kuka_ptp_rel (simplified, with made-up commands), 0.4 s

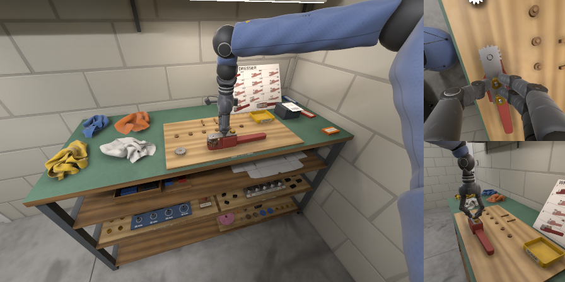R joints 119 32 -111 104 -80 22 168, 755 -145 104, 1 0 -100, 99 -14 1, 11, tips 0 -17 176, 15 17 178, -15 18 178. Torso joints 521. Camera 143 -15 511, 79 -9 -60, -12 -99 0

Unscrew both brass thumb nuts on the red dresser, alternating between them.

PTP_REL {A1 2.91, A2 -0.77, A3 -4.56, A4 0.41, A5 4.08, A6 1.82, A7 -31.11}
GRIP(0.0)
